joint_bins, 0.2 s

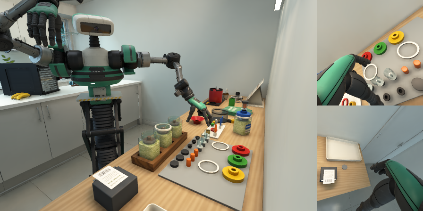R joints 113 35 -75 94 -102 96 -123, 500 -95 547, 0 0 -100, 100 0 0, 96, tips 15 -12 123, 21 106 124, 4 106 125, -13 107 122, -28 104 102. L joints 51 91 -73 108 42 -55 83, 422 510 162, 1 1 -100, -73 -69 -2, 96, tips 15 12 123, 24 -105 125, 7 -106 125, -10 -40 66, -22 -39 60. Torso joints 370. Base. Camera 1147 64 491, -92 28 -27, 29 96 -1

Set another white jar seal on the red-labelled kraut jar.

128 128 128 128 128 128 128 255 128 128 128 128 128 128 128 128 128 128 128 128 128 128 128 127 115 130 106 126 116 143 255 128 128 128 128 128 128 128 128 128 128 128 128 128 128 128 128 128 128 128
